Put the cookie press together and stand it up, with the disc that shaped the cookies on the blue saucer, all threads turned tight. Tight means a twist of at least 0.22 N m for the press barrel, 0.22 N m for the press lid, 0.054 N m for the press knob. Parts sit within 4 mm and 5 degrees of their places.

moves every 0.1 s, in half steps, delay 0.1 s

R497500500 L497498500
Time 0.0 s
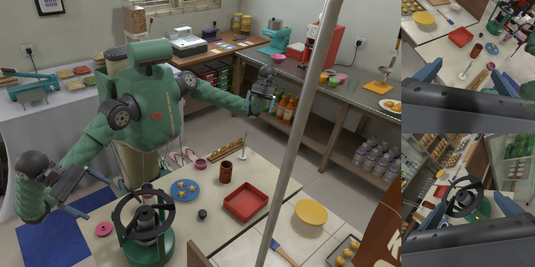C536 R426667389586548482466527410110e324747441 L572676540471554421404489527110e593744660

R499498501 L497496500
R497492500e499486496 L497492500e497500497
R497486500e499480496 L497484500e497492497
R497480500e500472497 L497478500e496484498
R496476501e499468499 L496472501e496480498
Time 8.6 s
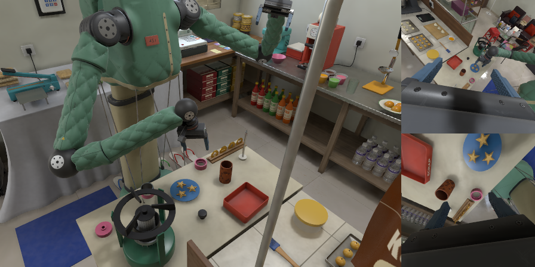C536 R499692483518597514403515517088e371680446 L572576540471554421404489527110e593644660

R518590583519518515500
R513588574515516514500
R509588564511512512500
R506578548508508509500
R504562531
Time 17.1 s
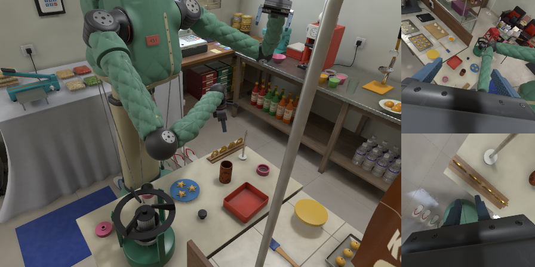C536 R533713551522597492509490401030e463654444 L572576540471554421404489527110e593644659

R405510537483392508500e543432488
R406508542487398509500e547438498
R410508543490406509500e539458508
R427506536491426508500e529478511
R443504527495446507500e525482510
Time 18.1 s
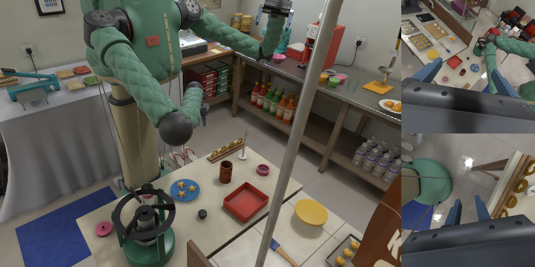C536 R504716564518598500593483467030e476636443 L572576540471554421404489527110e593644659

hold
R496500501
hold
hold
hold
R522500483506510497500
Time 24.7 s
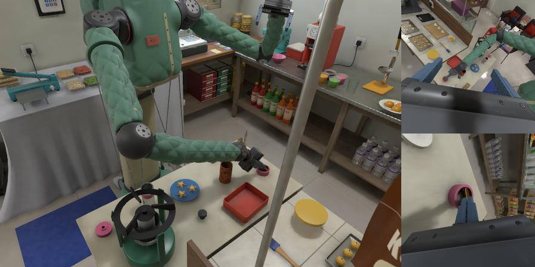C536 R580730499568567531561426528001e446633423 L572576540471554421404489527110e593644660

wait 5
R497498503
hold
R497498503
hold
hold
R496498501500500500511
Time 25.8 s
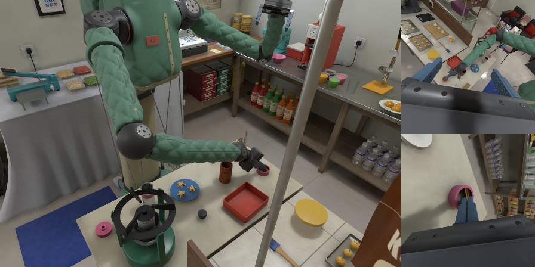C536 R580731499568567531561426528001e446634423 L572576540471554421404489527110e593644660

hold
hold
hold
hold
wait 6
R492494500
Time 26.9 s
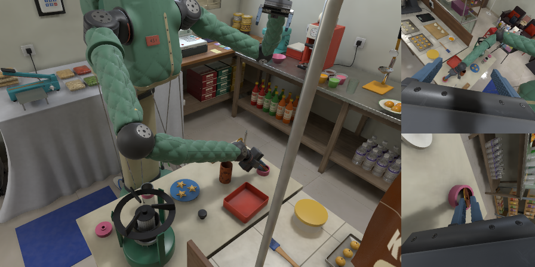C536 R580731499568567531561426528012e446634423 L572576540471554421404489527110e593644660

R486488496
R481484493
R478478493
R472466490
R468454488
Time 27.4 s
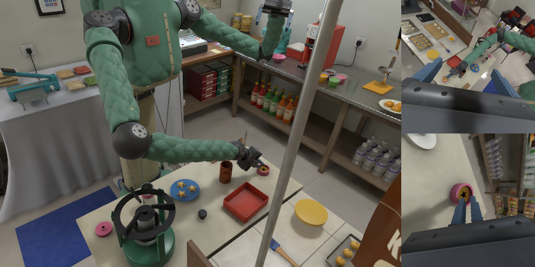C536 R577727498568567531561426528012e443632421 L572576540471554421404489527110e593644660

R471452489
R481456493e515456489
R490474498e526468499
Re525484504
hold
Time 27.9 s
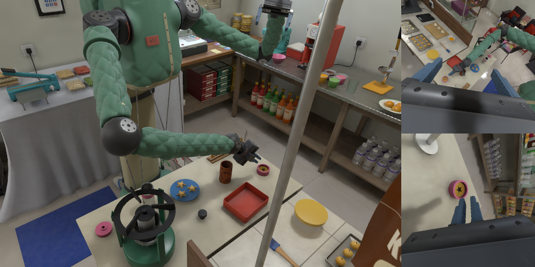C536 R572717495568567531561426528012e438624416 L572576540471554421404489527110e593644660

hold
R474494486480490505540 L500530492501506499480
R451490466460480512540 L507566483501512499500
R435484451448472517540e553372490 L511594477501518499500
R421484445444466524540e540386494 L514608474502520496500
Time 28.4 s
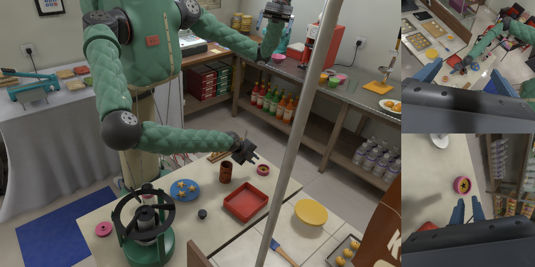C536 R567716492563573525561433542028e440614414 L574583538468555423406489532100e590648661

R407480438445466528528e531386496 L514612471502520496500
R394476436447468531500e516406497 L510612469500520497500
R384474434456478532500e479448489 L510614469501520499500
R377478441467492529500e460474485 L510612472501520499500
R371478444478506523500e447476483 L509614471499520499500
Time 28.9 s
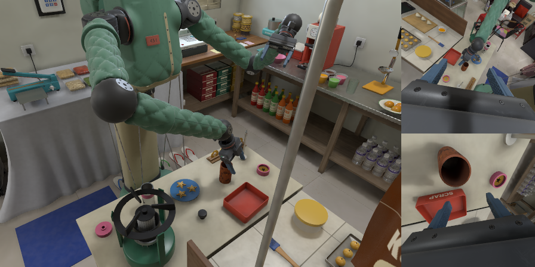C536 R542710476538592499554478581078e437590409 L578614531455556431413491549090e579664661

R372480451488518516500e416506479 L510614472497520500500
R371484455497530511500e394520477 L513614472497520500500
R372486459502538509500e393514483 L511610471497520500500
R373486461507542505500e391506490 L511612471497518500500
R373488464511544503500 L516614472497518500500
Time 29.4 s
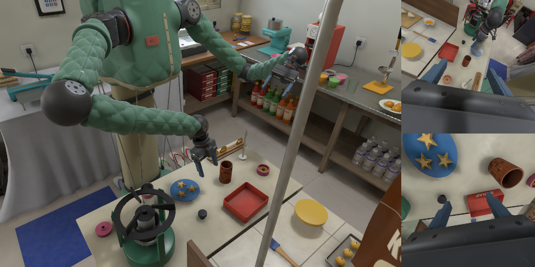C536 R509705463523596485571494570078e409589403 L582645523442554439425492565090e570676658

R374490465512544505500 L516612472496520501500e483530454
R373490464514544506500 L517612471494520503500e482526447
R373494464515542508500 L514614471494520503500e486524443
R373496464517538509500 L516610472493520501500e492520440
R379500464516532512500e378512532 L517610471493518501500e495516435
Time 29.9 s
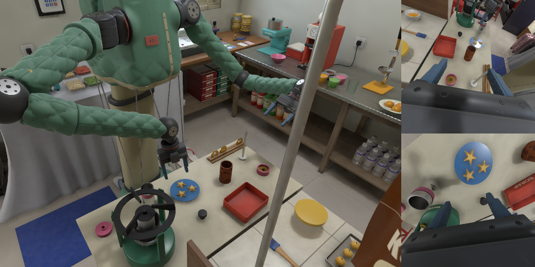C536 R475703453513599490593491535078e369589405 L587677515430549449439494579090e564684649

R389504466515528516500e396516534 L517612471493518504500e495514429
R414510473511518515500e441508521 L513612472493518504500e495512426
R444512480507510510500e480500507 L510612472493516504500e495510426
R474510489 L500608473494512503500e494508430
L491598475496508501500e492508437
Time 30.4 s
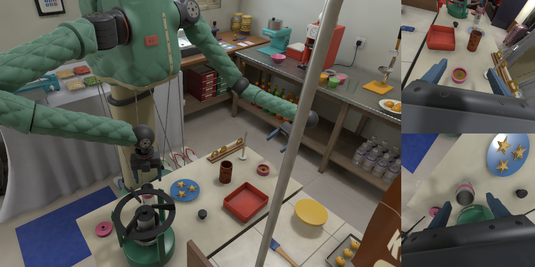C536 R450704445501600500599499513078e341590413 L591708508420542458453498588090e561689634

R496500501500500500500 L487576482497504500500e491506451
L483554491e493504463
L490524498e499500474
hold
L497498500
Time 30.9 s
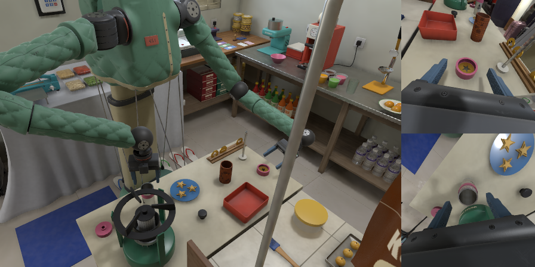C536 R449705445500600500599500513078e340590414 L589727503417540461457500590090e558691627

hold
hold
hold
R496500498 L497496500
R497500497 L494494500
hold
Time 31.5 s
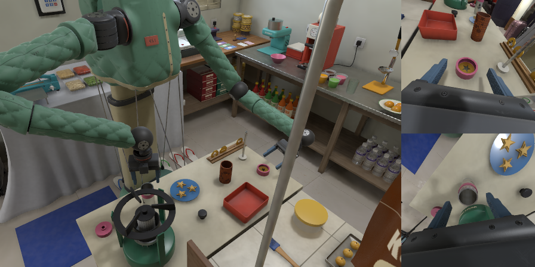C536 R449705444500600500599500513078e340590414 L589727503418541461457500590090e558691627

hold
hold
R496518498 L489520497
R494534497 L478540490
R494538497e530522489 L471542489
R496534498e527528492 L470532487
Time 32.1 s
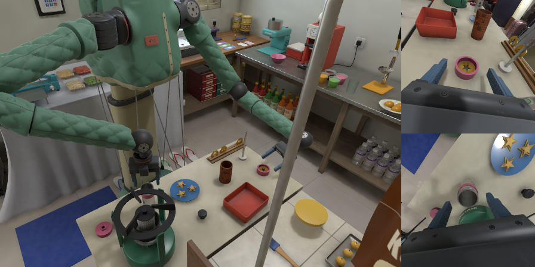C536 R449708444500600500599500513078e341591413 L586731502417541461457500590090e556692626

R497532500e529524490 L468524488
R497526500 L471514489
R497516500 L481506493
hold
L497498500
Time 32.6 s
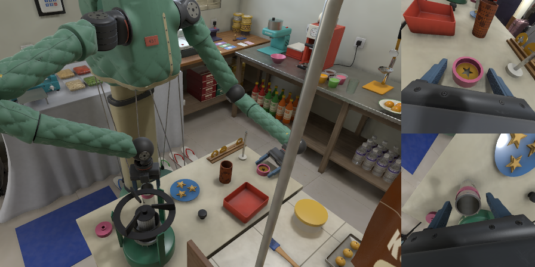C536 R449716444500600500599500513078e343596413 L580737499418541461457500590090e553695625

hold
R497498500500500500464 L497498500500502500465
hold
R497500500
hold
hold
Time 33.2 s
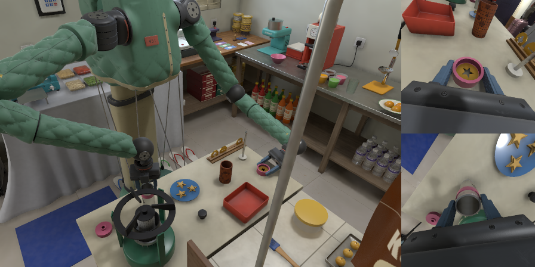C536 R449716444500600500599500513050e344596413 L580737499417541461458500591063e553695624

hold
hold
L497498500500500500490
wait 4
R500478500
R510456502499498499500
R540448512493490495500
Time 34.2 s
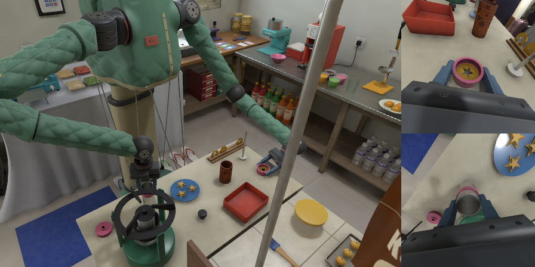C536 R449713444500600500599500513050e343595413 L580737499417540461458500591062e553695624

R575452521488484492500 L499498501
R602458527485478489500e614502462
R615466529482476486500e629502461
R616474530482474486500e638506468
R617476532484472485500e640510476
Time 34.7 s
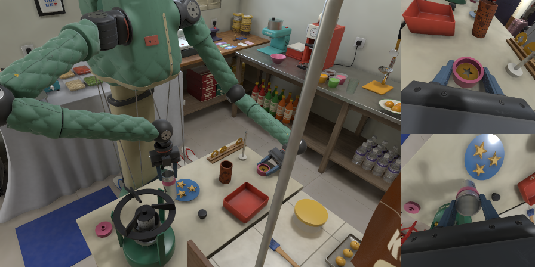C536 R474702450510599488595494531050e360594407 L580737499417540461458500591062e553695624

R616478530484474485500e631508481
R619480533482472486500e641512489
R616486533485472489500e639510496
R618488536486472491500e642506502
R617490540486472494500e645502509
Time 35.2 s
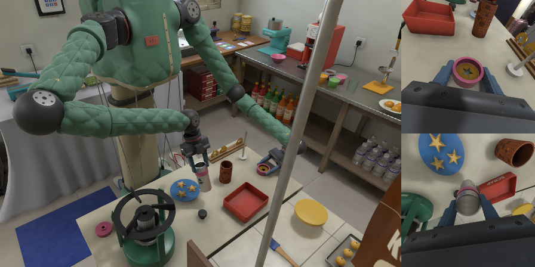C536 R507697458525594478583491555050e394596403 L580737499417540461458500591062e553695624

R612492544489472497500e641500516
R608496548490472501500e639500523
R606498552493472504500e641498532
R605502556495472510500
R604502562496472514500
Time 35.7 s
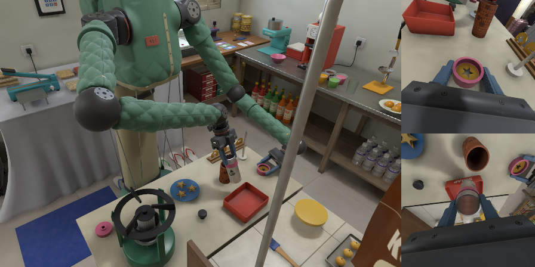C536 R538697471530592477565497576050e429595407 L580737499417540461458500591062e553695624

R600504566498474515500
R594506569498474518500
R591510571500474521500
R588512571502476523500
R581514569502480523500
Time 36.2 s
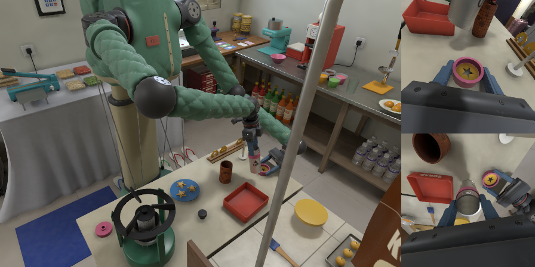C536 R565700490518597482544509590050e464593422 L580737499417540461458500591062e553695624

R572516565502482523500
R553522549500484518500
R531522529501490510500
R513514515501496504500
hold
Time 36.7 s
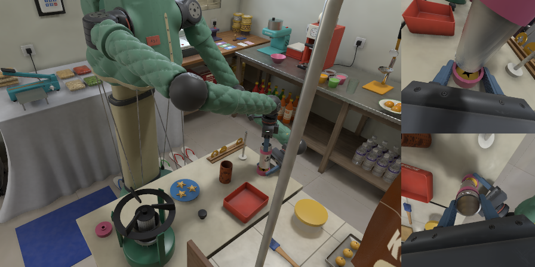C536 R581705503504599485529514595050e486597439 L580737499417540461458500591062e553695624

hold
hold
hold
hold
R497500500
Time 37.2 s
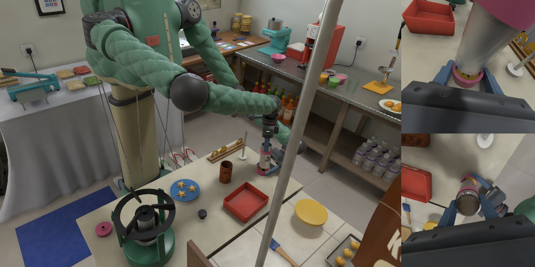C536 R581705503504599485529514595050e487598440 L580737499417540461458500591062e553695624

R497502500
R496504498
R494506500
R494506500
R496506501
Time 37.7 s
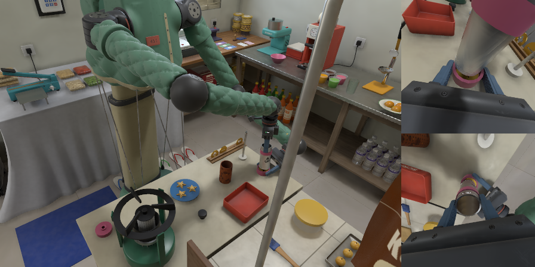C536 R581707503504599485529514595050e487599440 L580737499417540461458500591062e553695624

R497506500
R497508500
R497506503500494500500
R496504504500484503500
R496502504498476504500
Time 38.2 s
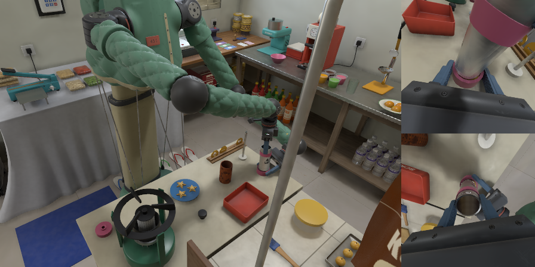C536 R581709503504599485526514596050e487600440 L580737499417540461458500591062e553695624

R496500504500474503500
R497500500503474503500
R497498494507476505500
R498498491510478505500
R498500491508480503500
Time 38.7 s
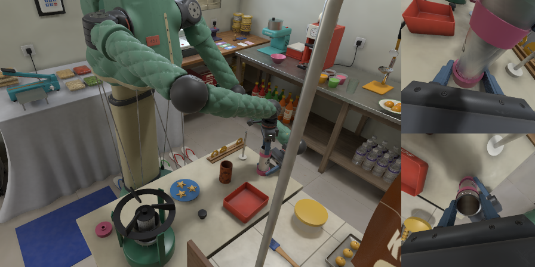C536 R581710503503599489502511599050e487600440 L580737499417540461458500591062e553695624

R498500491508482503500
R500498492508482503500
R500500492508482503500
R499500493507484502500
R499500493507486502500
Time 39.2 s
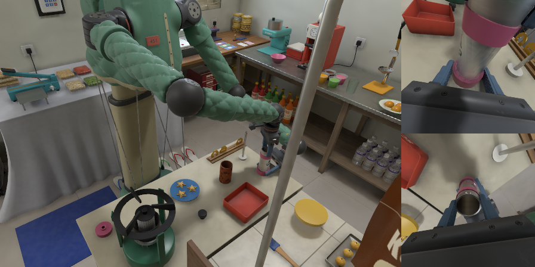C536 R581711501501600497485503599050e484602438 L580737499417540461458500591063e553695624

R497500494
R497502497503496500500 L497498500499500499500
hold
R497504500
hold
R496506498
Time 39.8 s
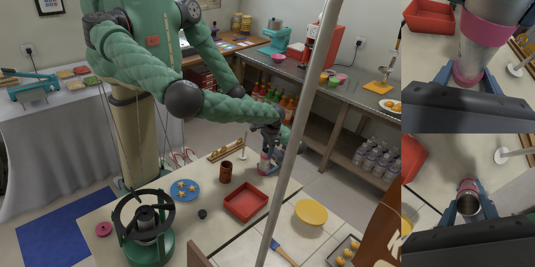C536 R582711500500600500479500598050e483603437 L580737499417541461457499590062e553695624

hold
R497498500 L497498500500500500500
hold
hold
R496498501
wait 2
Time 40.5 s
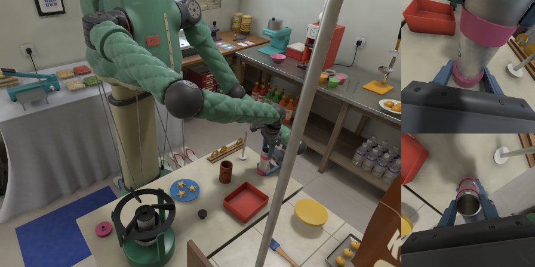C536 R582711500500600500479500598050e483603437 L580737499417541461457499590062e553695624

R496498501500532500500
R496498501500564500500
R496498501500588500500
R497498500500600500500
R497498500500606500500
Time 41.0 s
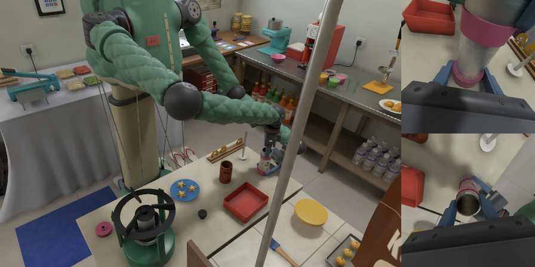C536 R582711500500600500530500595050e482604436 L580737499417541461457499590062e553695624

R499498501500608500500
R497498503500610500500
R497498503500608500500
R499498501500608500500e508526515
R497498500500608500500
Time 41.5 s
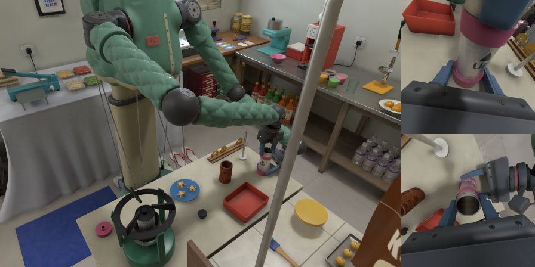C536 R582711500500600500597500525050e481609436 L580737499417540461457499590062e553695624

R497498500500608500500 L497498500
R499498501500610500500
R499498501500610500500
R497498500500608500500
R497498500500608500500
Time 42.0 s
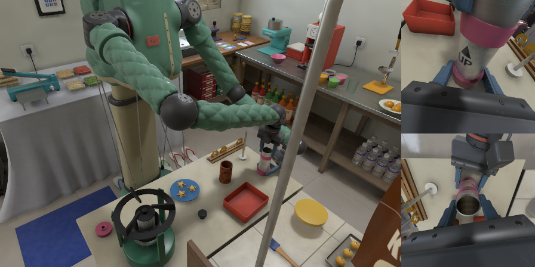C536 R582711500499600500572500430050e479614436 L580737499417540461457499590062e553695624

R497498500500610500500e505528514
R497498500500608500500
R499498499500608500500
R497498500500608500500
R497498500500610500500
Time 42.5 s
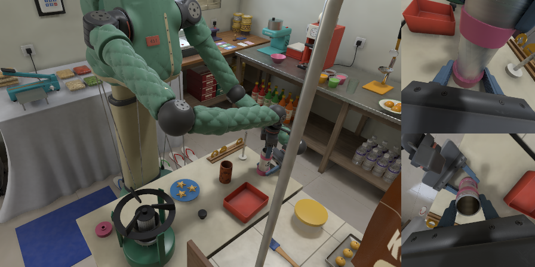C536 R582711500499600500478500402050e477619436 L580737499417540461457498590062e553695624

R497498500500608500500
R497498500500610500500
R497498500500608500500
R497498500500610500500
R496498498500608500500e506532519
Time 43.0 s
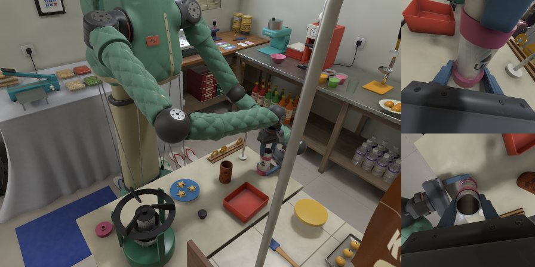C536 R582711500500600500405500468050e474627437 L580737499417540461457498590062e553695624

R496498498500606500500
R497498500500596500500
R497498500500576500500
R497498500500546500500
hold
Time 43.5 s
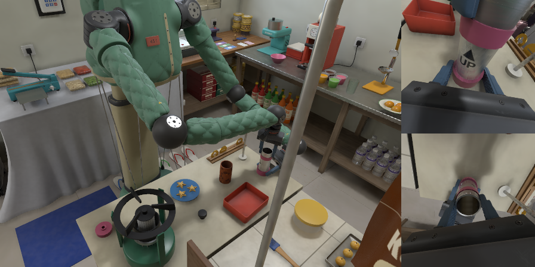C536 R582712500500600500413500549050e472634438 L580737499417541462457498590062e553695624

hold
hold
R497498500500500500515
hold
hold
hold
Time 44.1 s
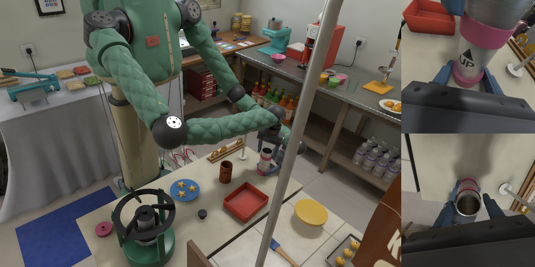C536 R582712500500600500414500552065e471635438 L580737499417541461457499590062e553695624

R496498501501482499500
R496498501500452497500
R497498500499424499500
R499498501500402500500
R497498503500392500500
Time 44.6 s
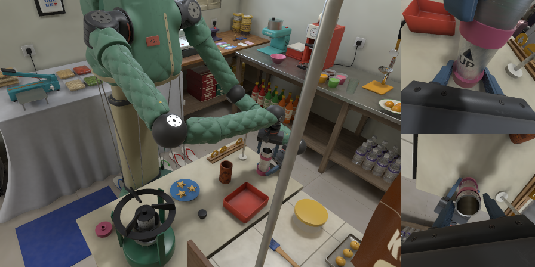C536 R582712500500600500402500521065e472632437 L580737499417541461457499590062e553695625

R497498500500390500500e528470510
R497496500500390500500
R497496500499390499500
R497498503500390500500
R499496501500388500500
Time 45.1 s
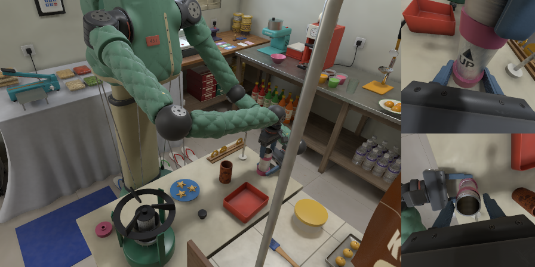C536 R582712500500600500430500428065e475624436 L580737499417541461457499590062e553695624

R497498500500390500500
R496498501500392500500
R497498500500392500500
R497498500500388500500
R496498498500392500500
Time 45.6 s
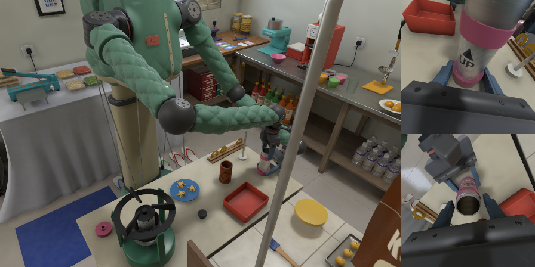C536 R582712500500600500528500404065e478617436 L580737499417541461457499590062e553695624

R497496500501392499500e525486515
R497498500501392499500
R497498500500400500500
R496498501500416500500
R496498501500444500500
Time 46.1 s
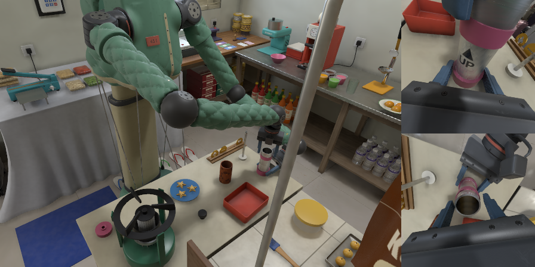C536 R582712500500600500596500470065e480611436 L580737499417541461457499590062e553695625

hold
hold
R497498500500500500500
hold
R497498500500500500477
hold
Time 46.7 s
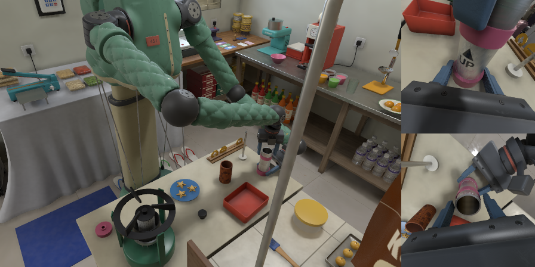C536 R582712500500600500600500495065e480610436 L580737499417541461457499590062e553695625

hold
hold
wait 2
R497498500500512500500
R497498500500544500500
R497498500500574500500
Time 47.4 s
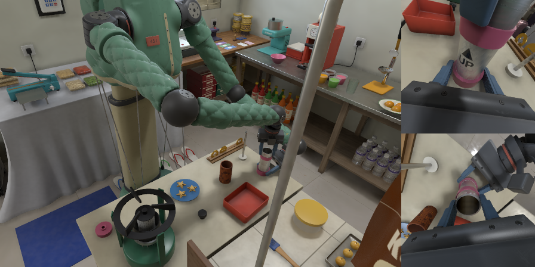C536 R582712500500600500599500487050e480610436 L580737499417540461457499590062e553695624

R497498500500594500500
R497498500500606500500
R497498500500610500500
R497498500500608500500
R496498501499610499500
